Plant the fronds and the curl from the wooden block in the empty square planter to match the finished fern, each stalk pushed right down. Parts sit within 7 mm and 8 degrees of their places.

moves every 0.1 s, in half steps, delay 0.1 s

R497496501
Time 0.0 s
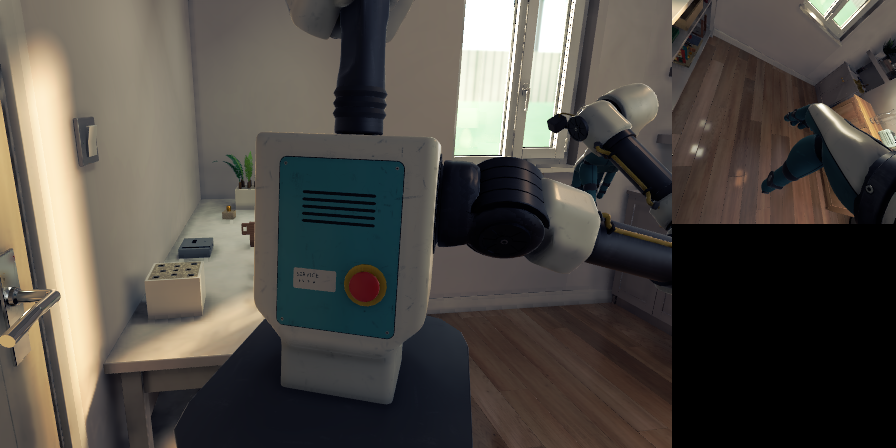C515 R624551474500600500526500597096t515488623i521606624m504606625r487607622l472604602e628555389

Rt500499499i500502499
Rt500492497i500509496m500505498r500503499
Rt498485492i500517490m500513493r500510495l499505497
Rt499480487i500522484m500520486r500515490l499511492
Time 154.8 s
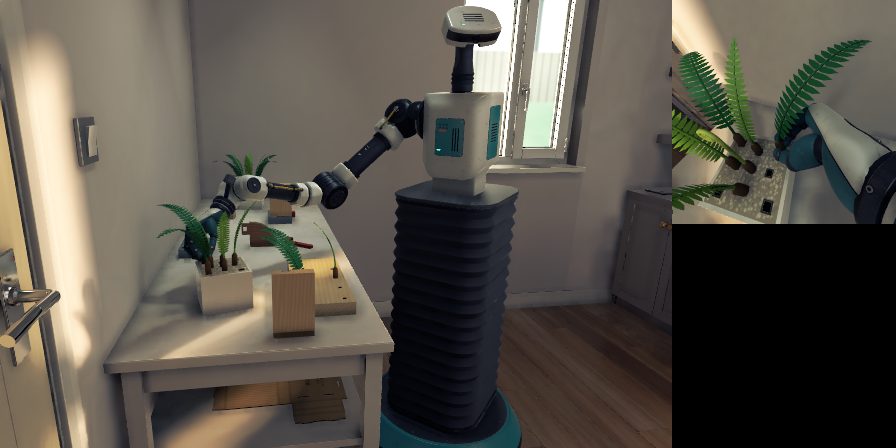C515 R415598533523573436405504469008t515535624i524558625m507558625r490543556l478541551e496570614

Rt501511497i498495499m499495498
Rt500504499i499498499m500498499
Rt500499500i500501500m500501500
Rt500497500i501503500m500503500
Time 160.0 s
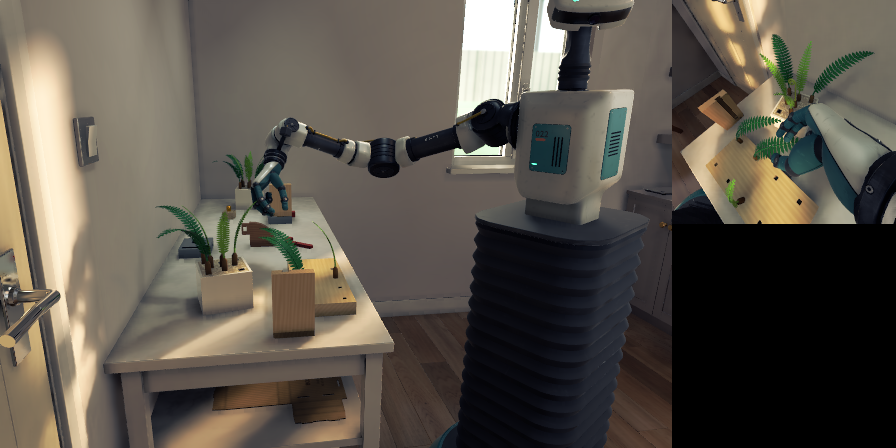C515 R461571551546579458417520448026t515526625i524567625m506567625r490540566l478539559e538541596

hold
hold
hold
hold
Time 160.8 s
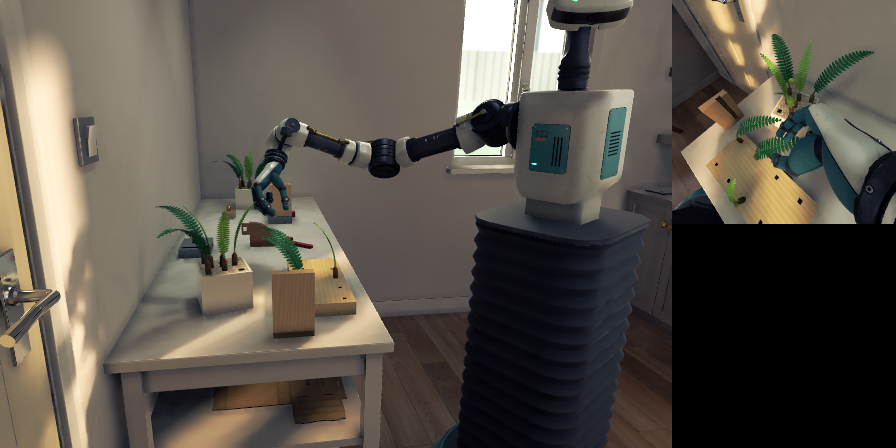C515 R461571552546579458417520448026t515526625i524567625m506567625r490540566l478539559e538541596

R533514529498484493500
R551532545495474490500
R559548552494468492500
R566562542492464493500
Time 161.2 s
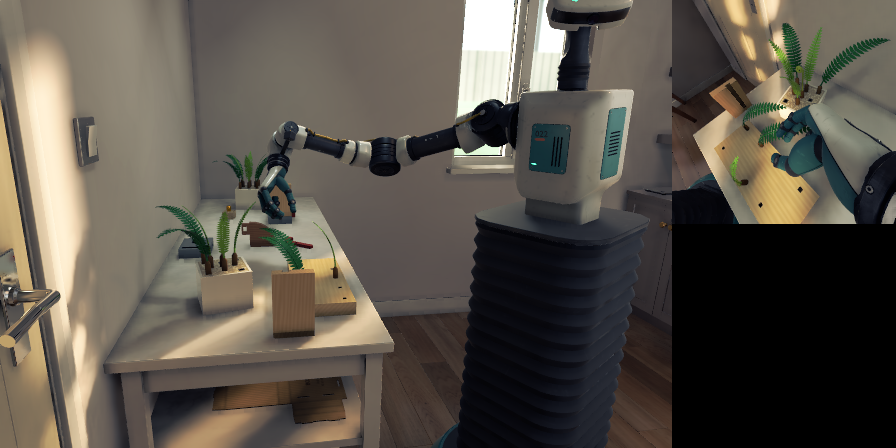C515 R469577559556575464427523436026t515526625i524567625m506567625r490540566l478539559e539541599

R567566526489464496500
R566570504484464499500
R564570489480464502500
R561572473478466503500
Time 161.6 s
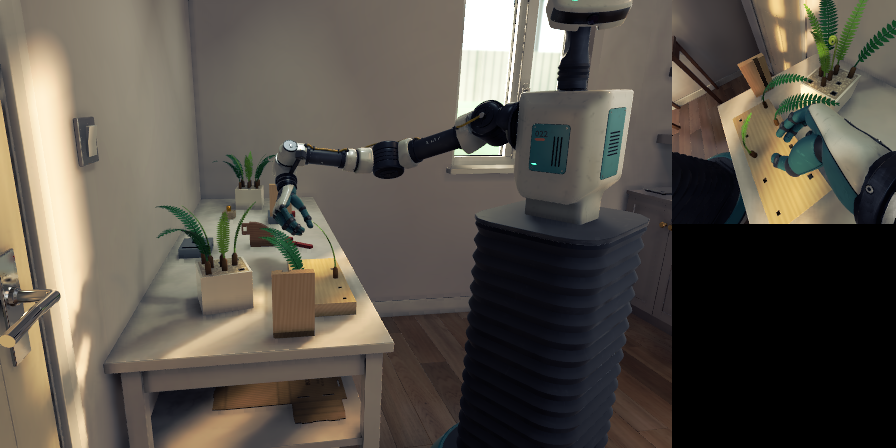C515 R481590562564571471445516418026t515526625i524567625m506567625r490540566l478539559e542545600

R558570462479468506500
R549560457483472507500
R538544460487478508500
R526528471492486506500
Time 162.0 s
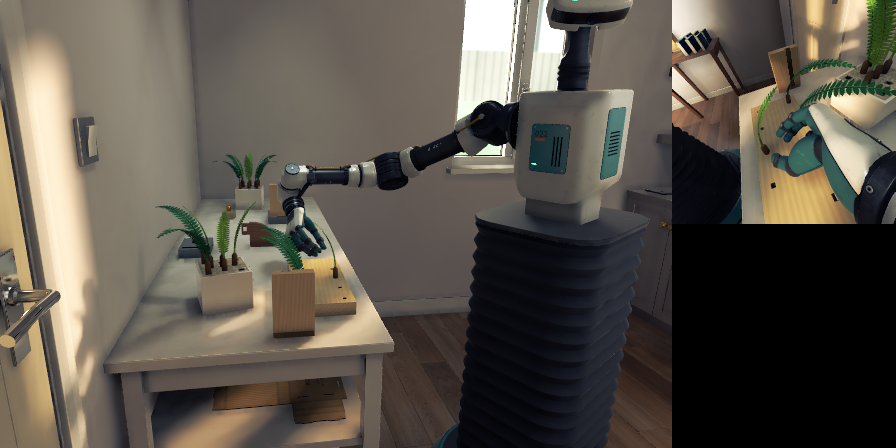C515 R490603555566571475461504408026t515526625i524567625m506567625r490540566l478539559e544553596

R516516482
R509504490499498502500
hold
hold
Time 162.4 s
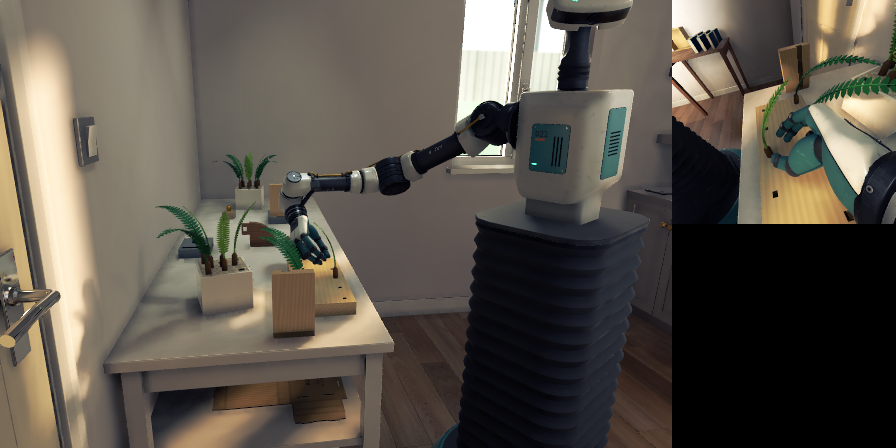C515 R492605553566571476464502407026t515526625i524567625m506567625r490540566l478539559e544555595

R502496501
hold
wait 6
R514506496
R523518493
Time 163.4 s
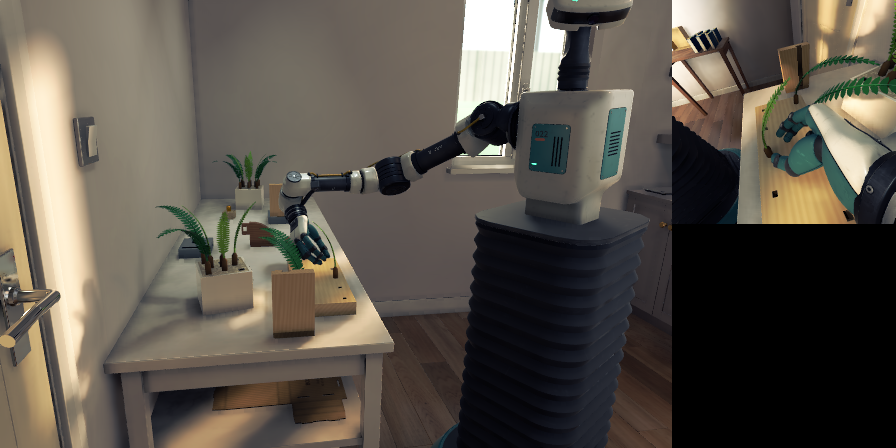C515 R492605553566571475464502407026t515526625i524567625m506567625r490540566l478539559e545555596

R533528489
R533530489
R530526491
R524520491
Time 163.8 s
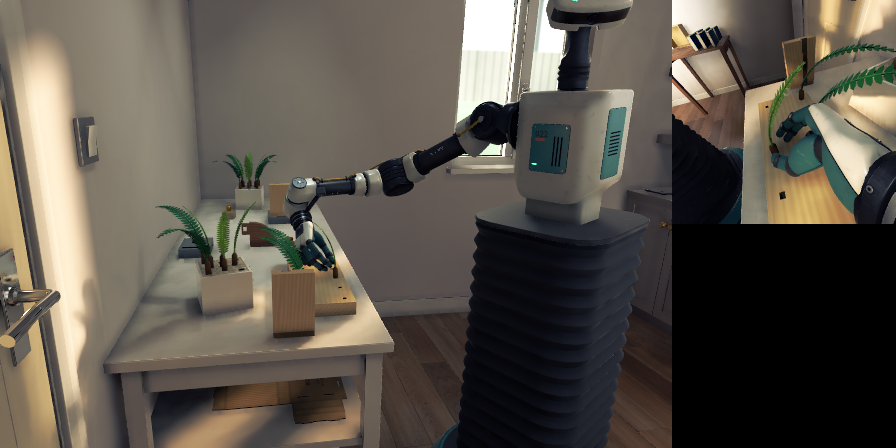C515 R497611551566571476464502407026t515526625i524567625m506567625r490540566l478539559e548557599

R517512493
R510506495
R507500498502500501500
hold
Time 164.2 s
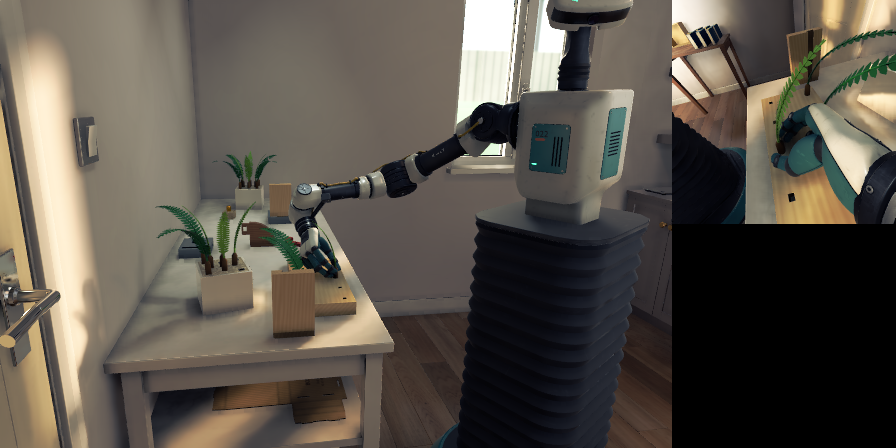C515 R499614550566571475464502407026t515526625i524567625m506567625r490540566l478539559e550558599

hold
R502496501t500506500i500495500m500495500
hold
Rt500506500i500495500m500495500
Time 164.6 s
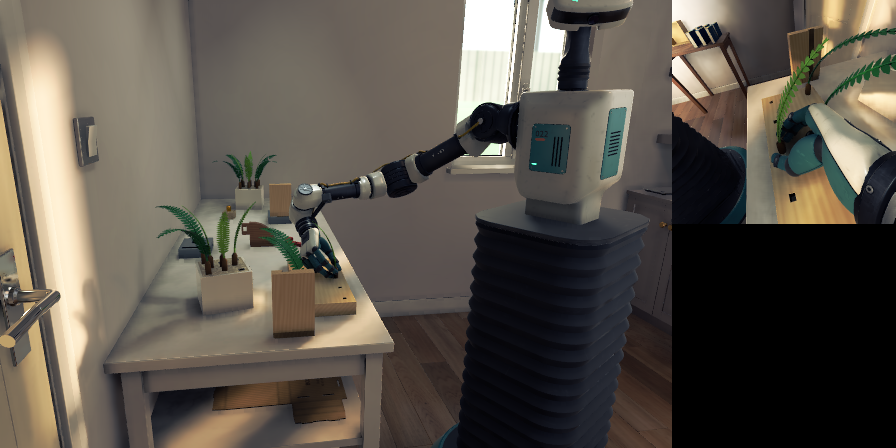C515 R500614550566571476464502407020t515529625i524564625m506564625r490540566l478539559e550558600

Rt500506500i500495500m500495500
Rt500505500i500495500m500495500
Rt500506500i500494500m500494500
Rt500503499i499499499m500498499
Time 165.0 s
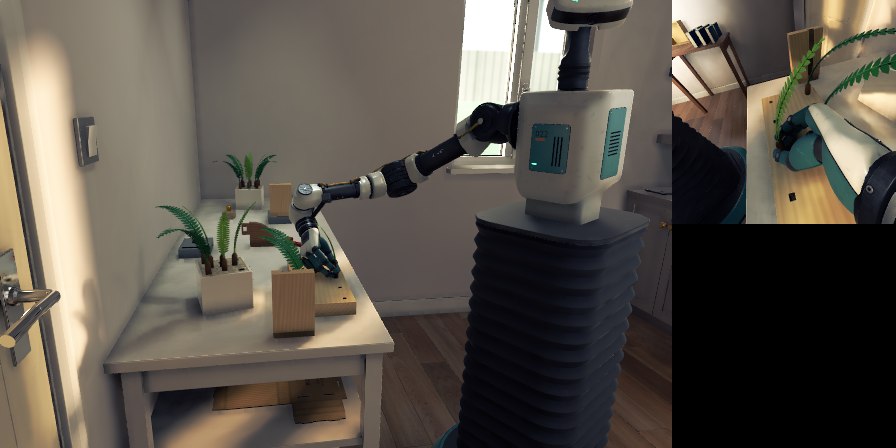C515 R500614550566571476464502407010t515534625i524559626m506559626r490540566l478539559e550558600

Rt500508497i499497499m500497498r500500499l500500499
Rt501514495i498495498m499495497r500500497l500500497
Rt501516494i499493497m499493496l501500497
Rm499492496r500500497
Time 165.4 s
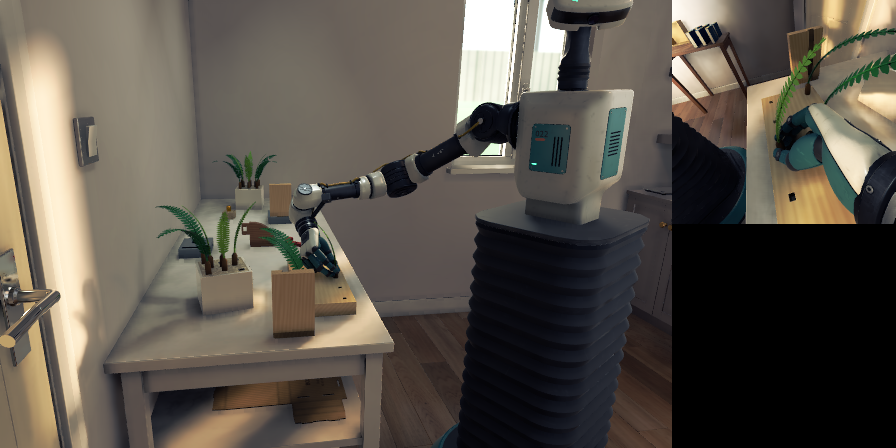C515 R500614550566571476464502407008t515536624i524558626m506559626r490540564l478540557e550558600

Ri499492498m500492497r500500497l501501498
Ri498493498l501501498
Rr500500497l500500498
Rl500500498
Rr500501497l500500498
R503492499
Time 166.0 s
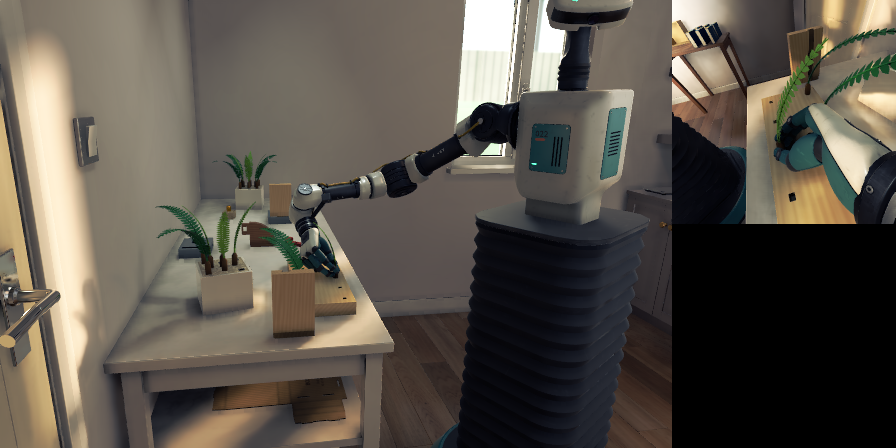C515 R500614550566571476464502407007t515536624i524558625m506559625r490540560l479540553e550558600

R503484499r500501498l500501498
R504472499
R504462499r500501498
R504458499
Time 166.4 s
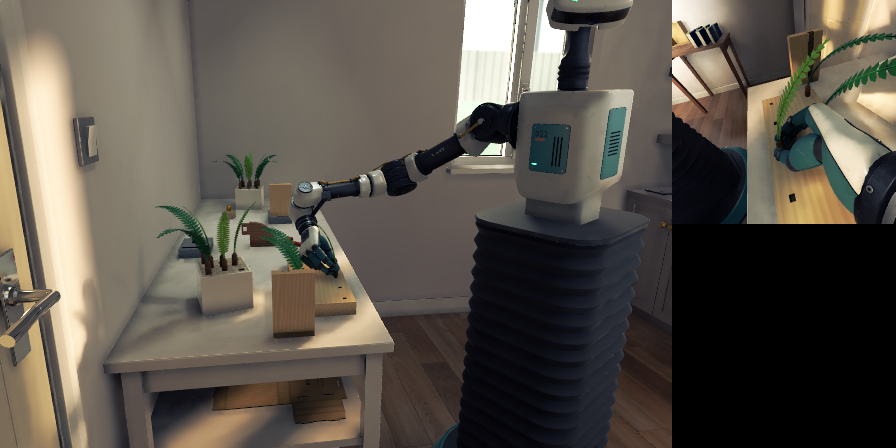C515 R500611550566571476464502407007t515536624i524558625m506559625r490541557l478541551e550555602

R502456501
R504462501
R503472499
R503482499
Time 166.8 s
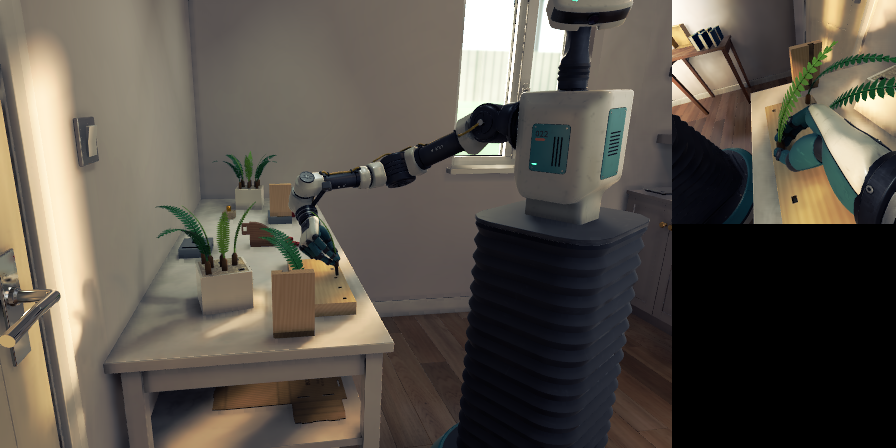C515 R500604550566572476464503407007t515536624i524558625m506559626r490542556l478541551e549550606

hold
hold
hold
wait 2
R492476504500504500500
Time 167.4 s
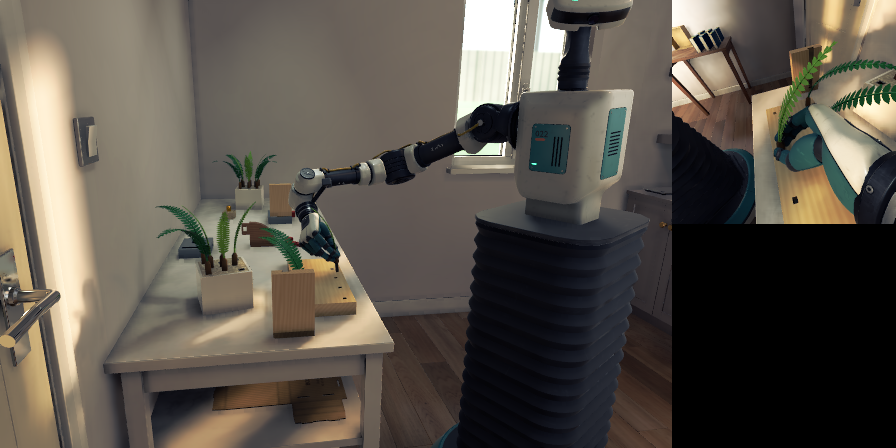C515 R500603550566571476464502407007t515536624i524558625m506559626r490542556l478541551e549549606

R479452508501512496500
R457430518502524492500
R440424525504534489500
R428422528506538489500
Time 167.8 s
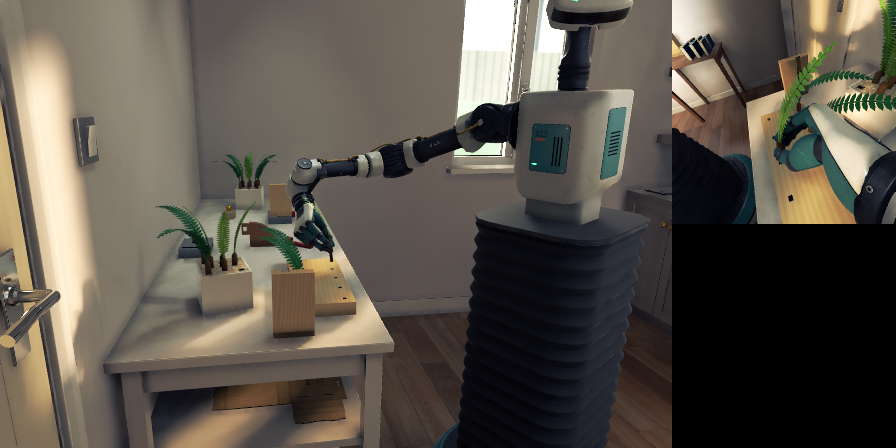C515 R492592553565569468452505413007t515536624i524558625m506559626r490542556l478541551e547542608

R424422528505540491500
R421424525508540494500
R420426521509540497500
R419430512512540502500
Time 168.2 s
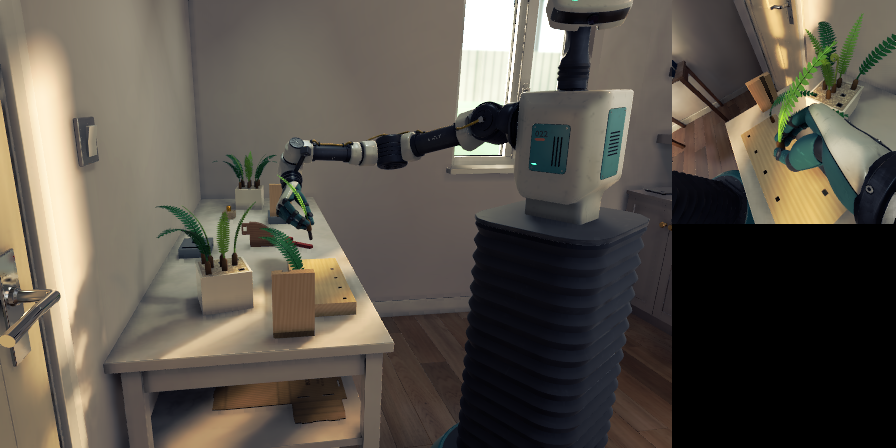C515 R476578557558568455431512428007t515536624i524558625m506559626r490542556l478541551e543537606

R418436506511540506500
R421444498510538507500
R421452492508540509500
R421466483505540510500
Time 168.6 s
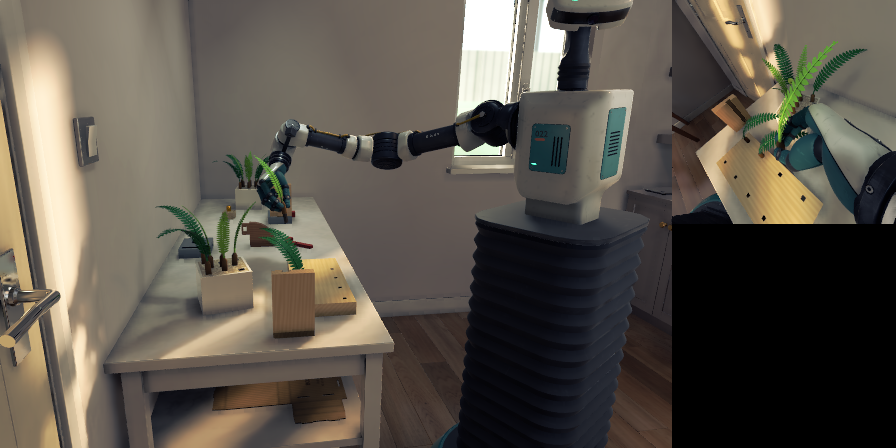C515 R460568557543573447415513449007t515536624i524558625m506559626r490542556l478541551e540537602

R421478477505540512500
R424496469503540511500
R427510464503540511500
R431526459501540511500
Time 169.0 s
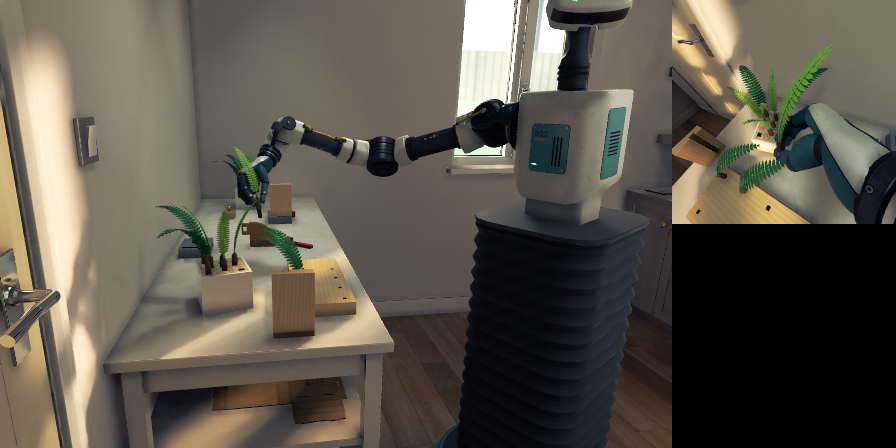C515 R443567553523576439404508474007t515536624i524558625m506559626r490542556l478541551e536542593

R438538457501540511500
R446554453500540513500
R454566452500540513500
R468566456499534510500
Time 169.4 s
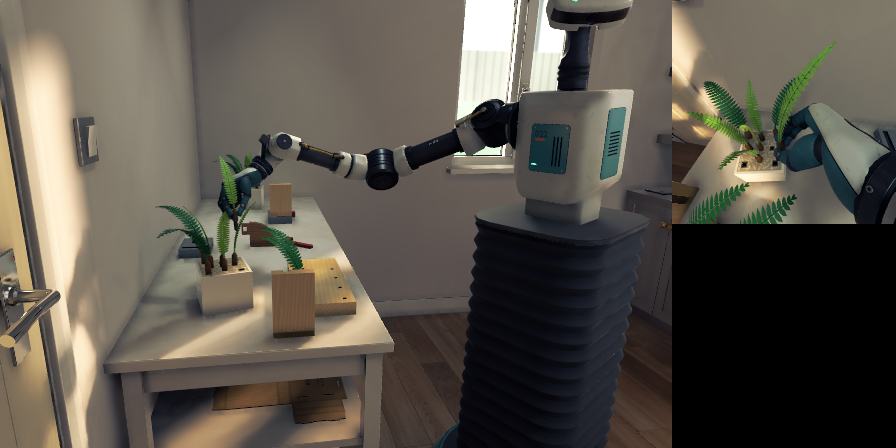C515 R431576544501577436400501500007t515536624i524558625m506559626r490542556l478541551e535551583

R480556464499526508500
R491538476500518506500
R499522485501510504500
R502508492
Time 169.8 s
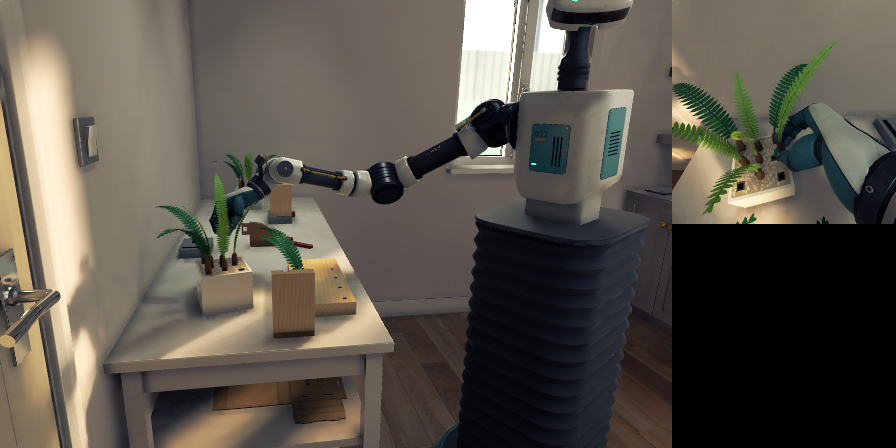C515 R427584539490576436401497513007t515536624i524558625m506559626r490542556l478541551e537558577

Rt501514496m499492496r499501499
hold
hold
hold
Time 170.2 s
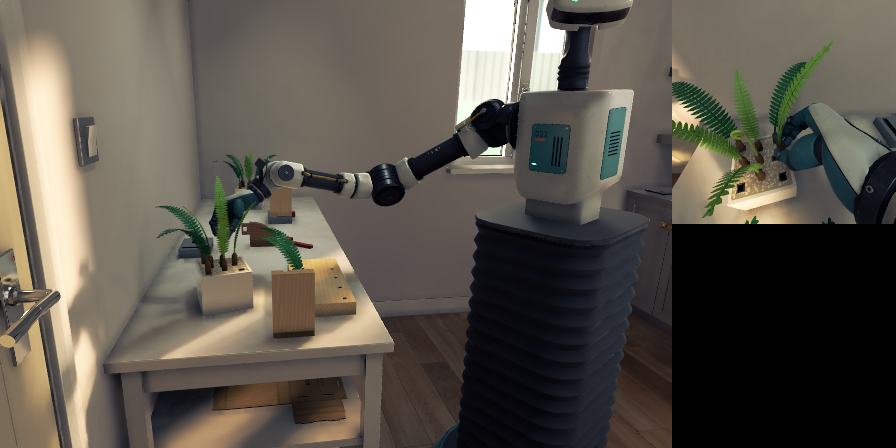C515 R427585539489577437401497514007t515536625i523558625m506558625r490543556l478541551e537558576

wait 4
R501496490
R500498481498500499500
R498504474496498499500
R499510477
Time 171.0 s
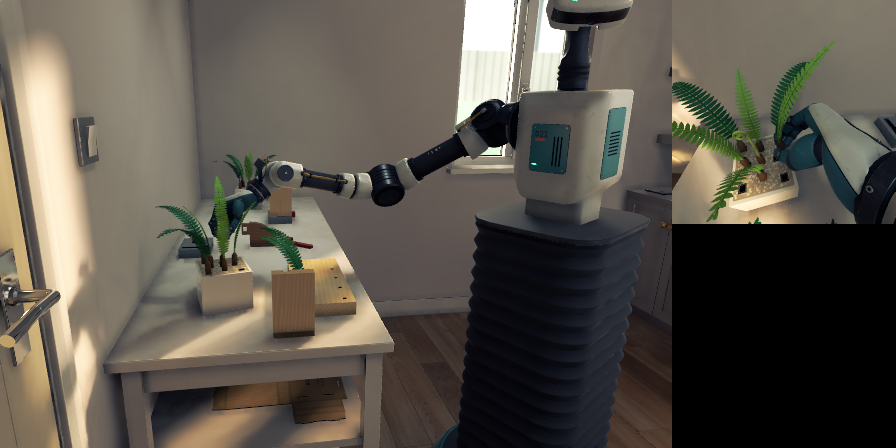C515 R426585537489576436401498513007t515536625i523558625m506558625r490543556l478541551e536558574

R499510485498498499500
R501510492
R503510497
R505510497
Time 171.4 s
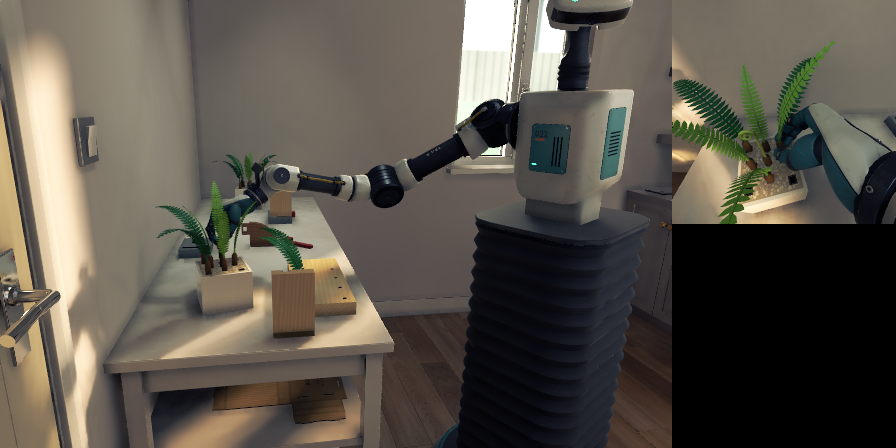C515 R426588534491575435401498512007t515536625i523558625m506558625r490543556l478541551e536558571

R504510499
R504508499
R504506499
R504504499
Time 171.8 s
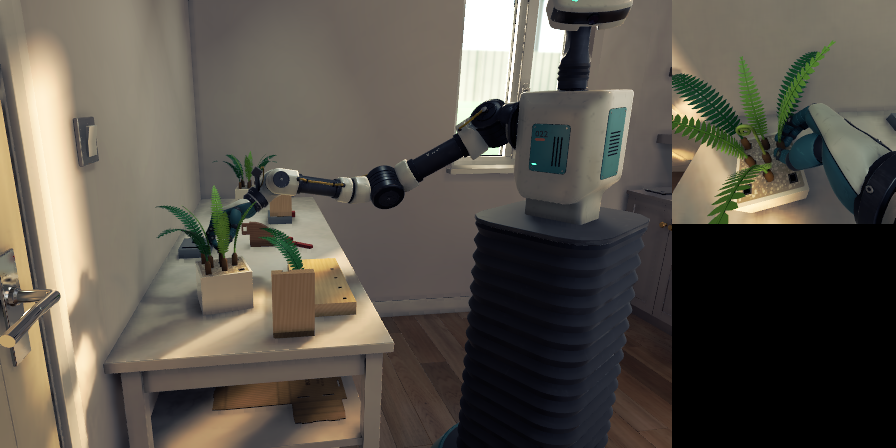C515 R426591534491575435401498512007t515536625i523558625m506558625r490543556l478541551e536559570

hold
hold
hold
R504504499
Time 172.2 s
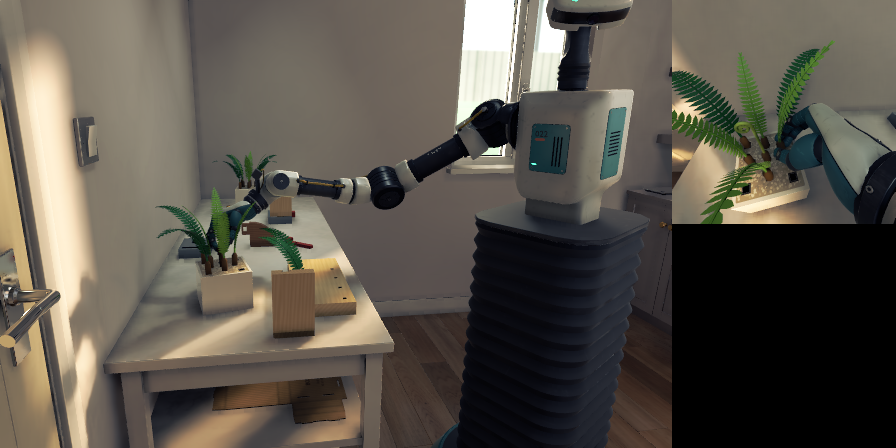C515 R426592534491575435401498512007t515536625i523558625m506558625r490543556l478541551e536559570

R504514501
R504520501500498500500
R503518499
R503514499
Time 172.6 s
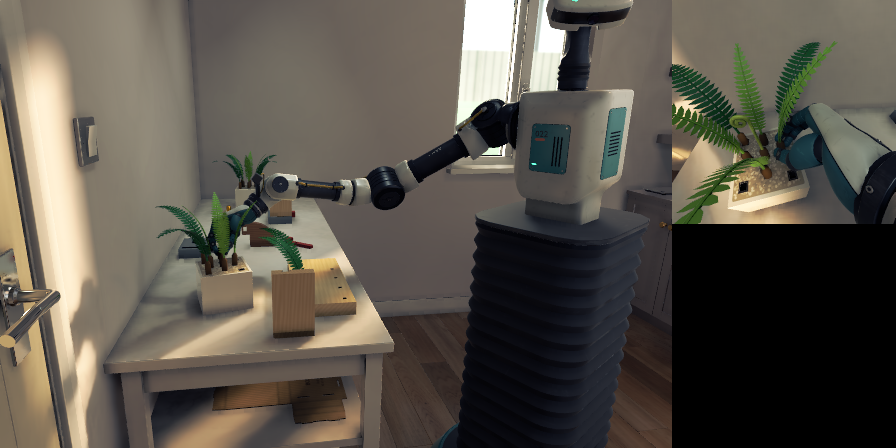C515 R426596534491575435401498511007t515536625i523558625m506558625r490543556l478541551e536559569

R504512499
hold
R504500499
hold
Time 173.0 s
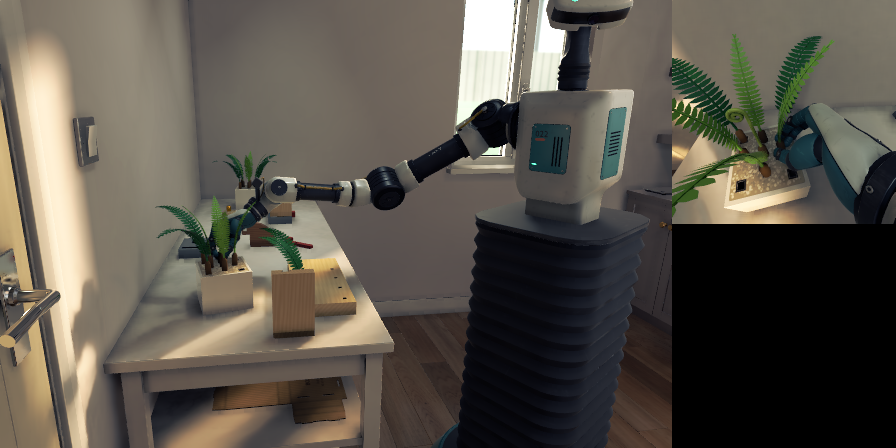C515 R426597534491575435401498511007t515536625i523558625m506558625r490543556l478541551e536559568

R504498499
Rt500514495i499492497m500494497
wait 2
Rt500507498i499496499m500497499
Rt500500501i499500500m500500501
Rt500498500i500502500m500502500
Rt500496500i500504500m500504500
Rt500492499i500509500m500509500r500499502l500499502
Rm500508500r501497503l501497503
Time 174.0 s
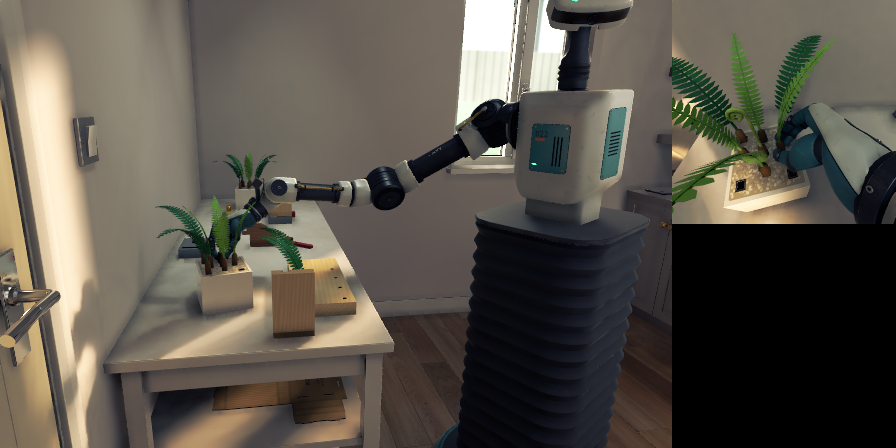C515 R426598534491575435401498511014t515532625i524561625m506561625r490543556l478541551e536559568

Ri500504500m500504500r500498506l501498505
Rt500499500r500499504
R505488504
R505482510r500500502l500500502
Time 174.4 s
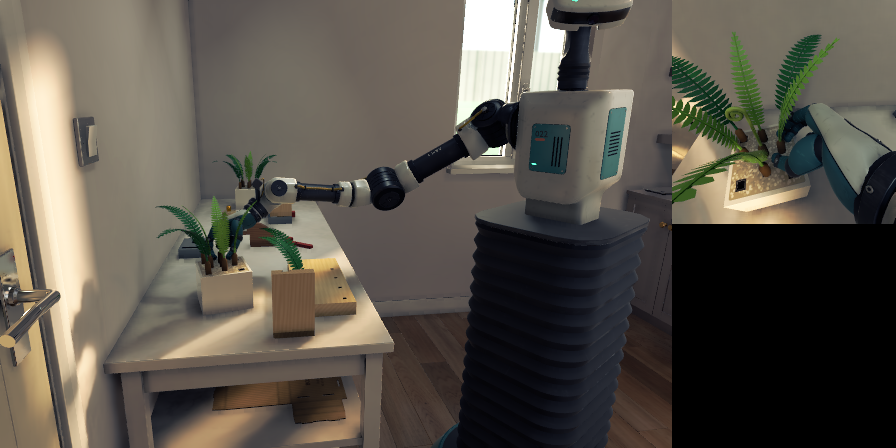C515 R426598534491575435401498511026t515526624i524567626m506567625r490540562l479539556e536559568

R507470519r500500502
R508462528r500500502l500500502
R511454539r500500502
R512454556499496502500r500500502l501500502
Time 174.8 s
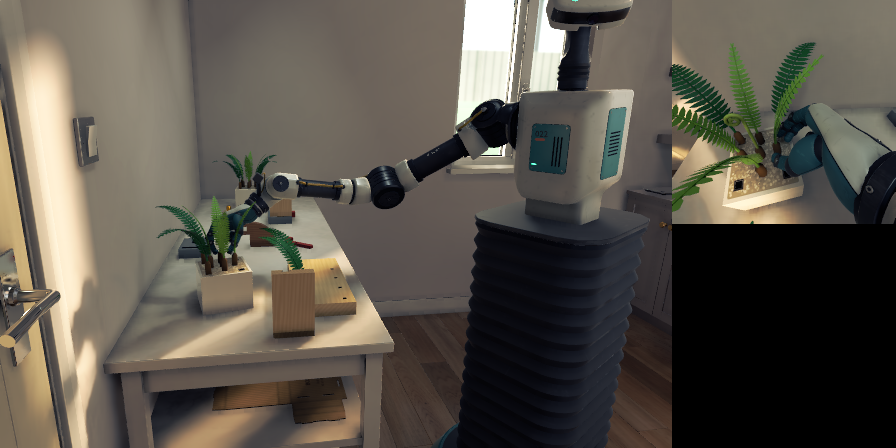C515 R426593538491575435401498511025t515527624i524567626m506567625r490540564l478539558e537558574

R516464574497492501500r500500502
R523480593497486503500
R538498598497478501500
R554508588500470500500
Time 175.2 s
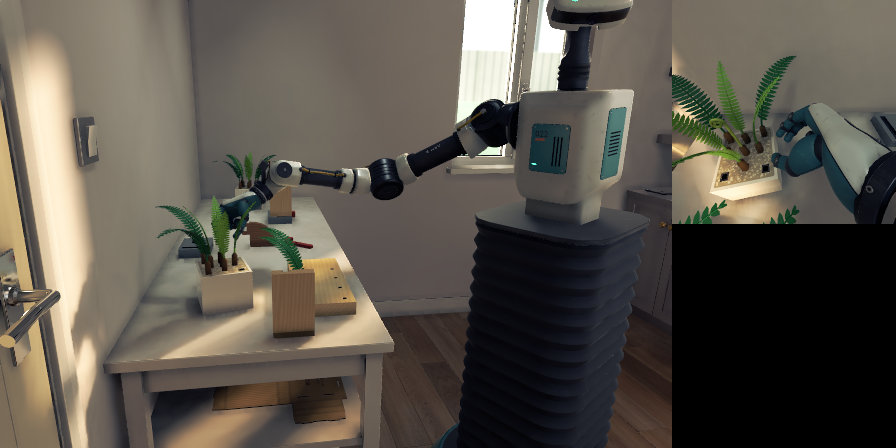C515 R429588553494575434400497505025t515527624i524567626m506567625r490540566l479539560e538552588

R569520562497466497500
R578534531494464494500
R583548503488462492500
R585556483488462492500
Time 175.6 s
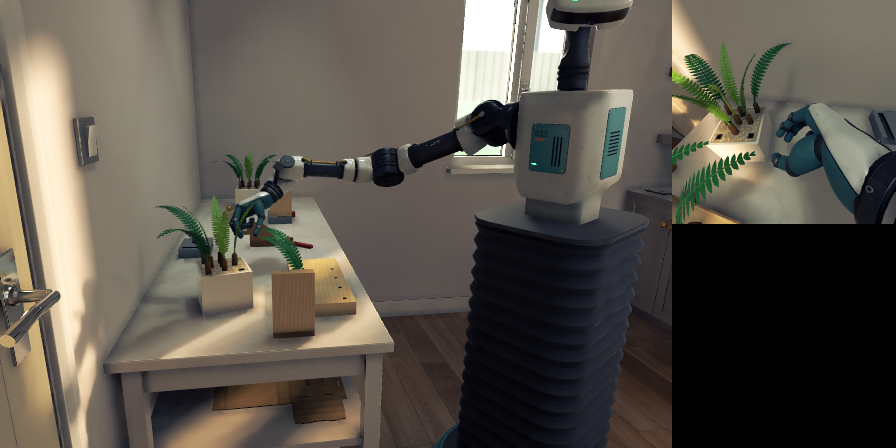C515 R442594563511573432401499483025t515527624i524567626m506567625r490540566l479539560e541548597

R584560466486462491500
R583560455488462492500
R578550445489462494500
R573538435491462495500
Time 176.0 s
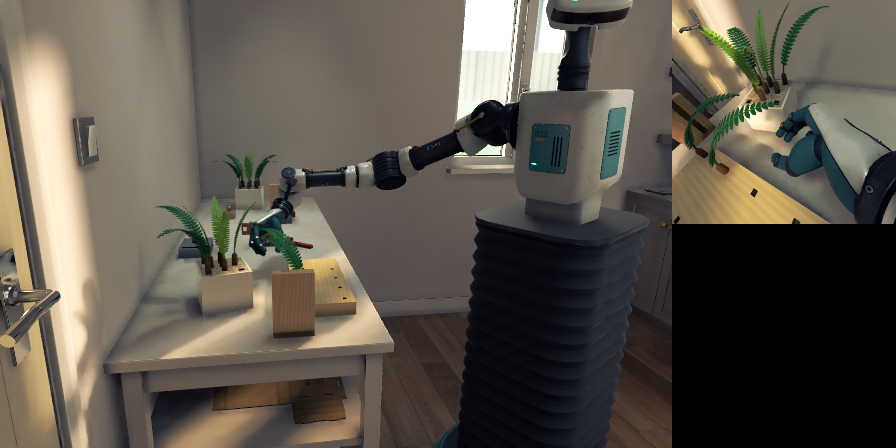C515 R458605557532566432409502459025t515527624i524567626m506567625r490540566l479539560e542553593

R562522431491466495500
R547510437493472496500
R532502451496478499500
R521498467498486499500
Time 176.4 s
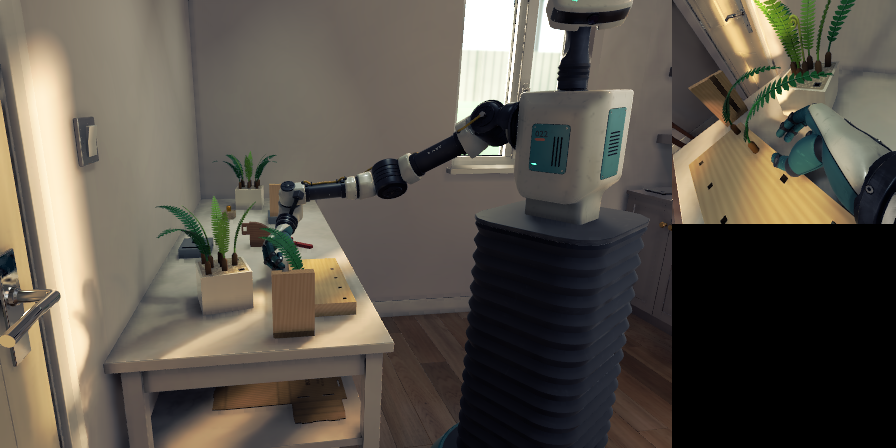C515 R469610546547561437419501441025t515527624i524567626m506567625r490540566l479539560e541557587

R512496481
R507494492500498500500
hold
hold
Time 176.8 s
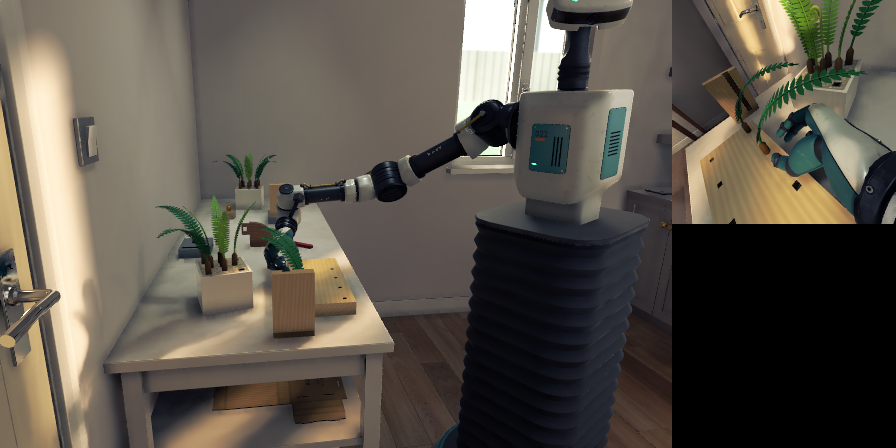C515 R470610542550561439422501437025t515527624i524567626m506567625r490540566l479539560e540557585

hold
R504496499
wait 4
R514494490
R523496480
R530502472
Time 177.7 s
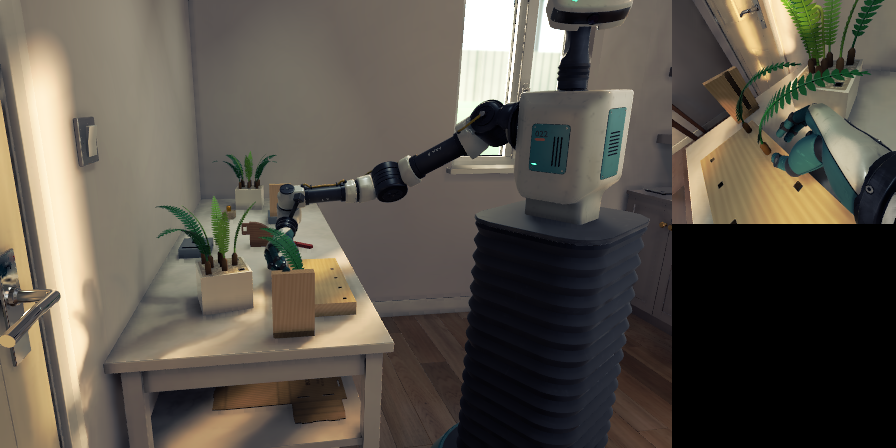C515 R472610541551561439422501437025t515527624i524567626m506567625r490540566l479539560e543558588

R529508469
R526512472
R519512479
R512508487
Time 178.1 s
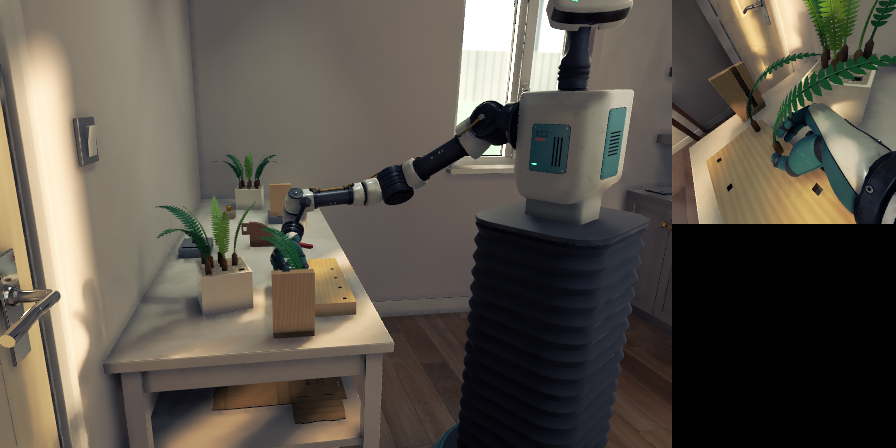C515 R476613536550561439422501437025t515527624i524567626m506567625r490540566l479539560e546561591

R509502492
hold
hold
R503496499
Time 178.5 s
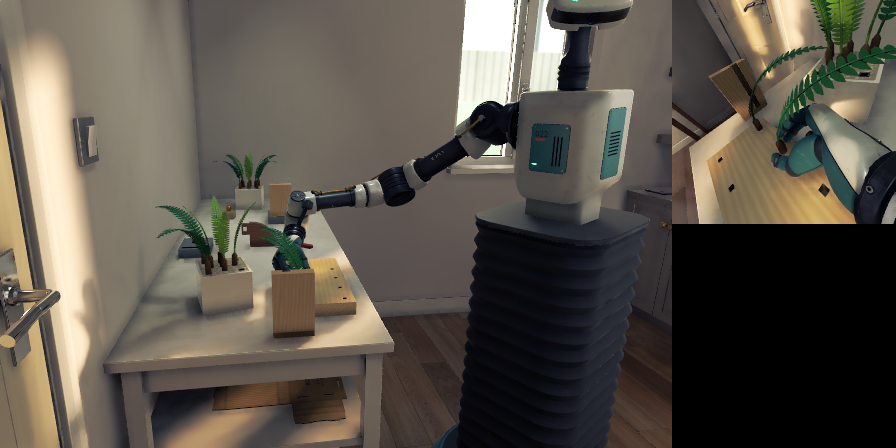C515 R477614535550561439422501437025t515527624i524567626m506567625r490540566l479539560e547562591

Rt500505500i500494500m501495500
hold
Rt500505500i500494500m500495500
Rt500505500i500494500m500495500
Rt500504500i500494500m500495500
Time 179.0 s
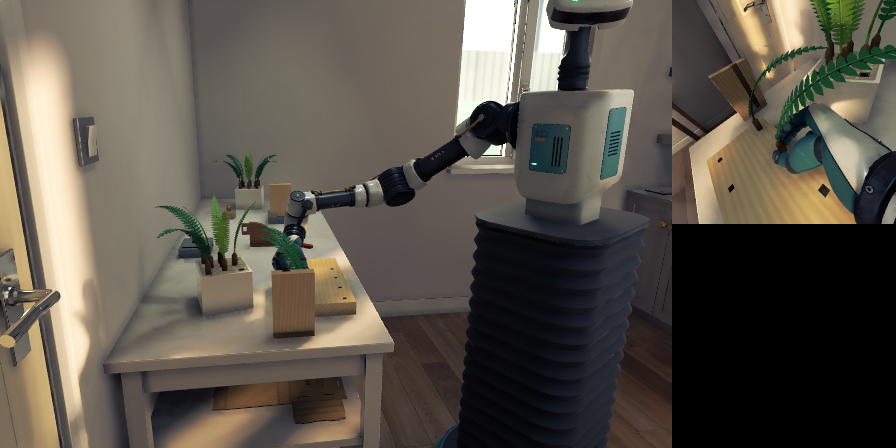C515 R477614535550561439422501437013t515533625i524560626m506561625r490540566l479539560e547562591

Rt500505500i500493500m500495500
Rt500502499i499497499m500499499
Rt500508497i499496498m500498498r500500499l500500499
Rt501514495i498494497m499495497r500500497l500500497
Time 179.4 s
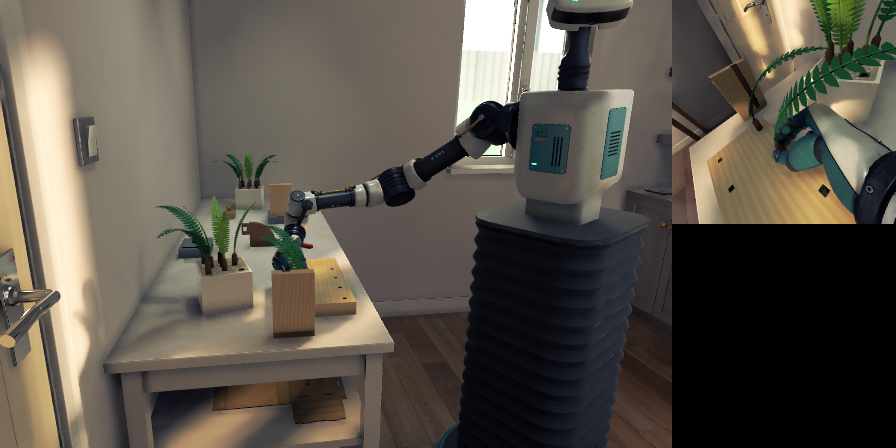C515 R477614535550561439422501437010t515533625i524557626m507559625r490540566l479539560e547562590

Rt502516495i498492497m499494498l501500497
Rr500500497
Rt502514496m500494498r500500497l501501497
hold
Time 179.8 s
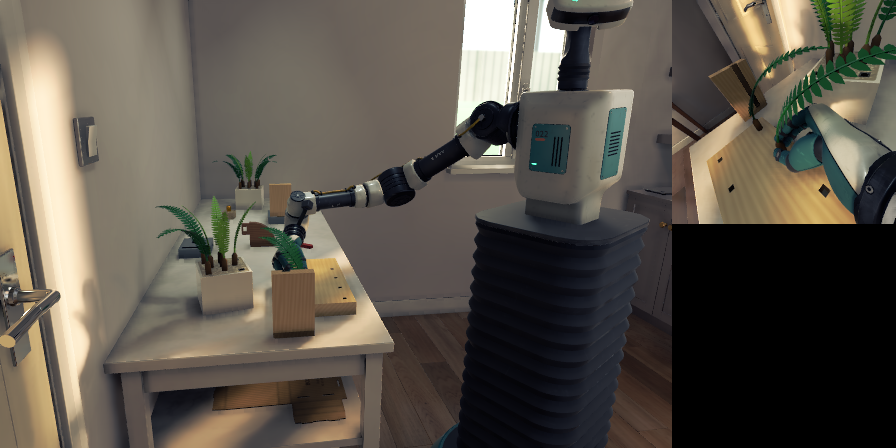C515 R477614535550561439422501437008t515535624i524558626m506558625r490540562l479539556e547562591

Rr500500497l500500498
Rt501514495r500501497l500500498
hold
R504488499
R504478499r500501498l500501498
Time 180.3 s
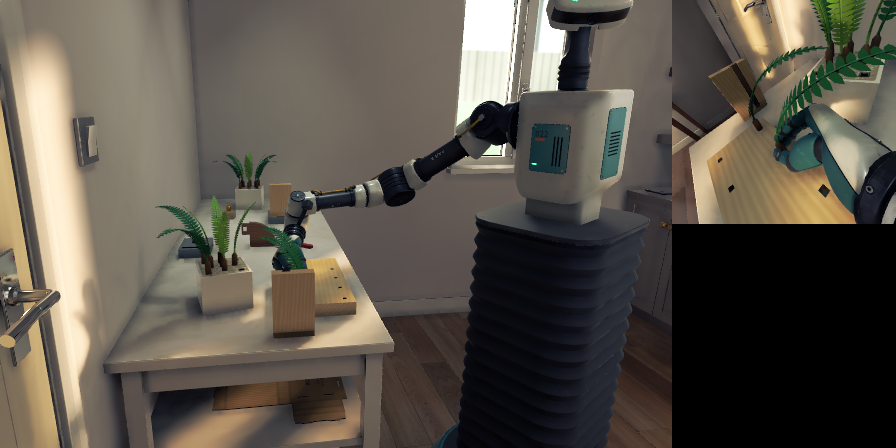C515 R477614535550561439422501437008t515535624i524558626m506558625r490541558l479540553e547562591

R504464499
R504458499
R504456499r499501499l500501499
R503458499
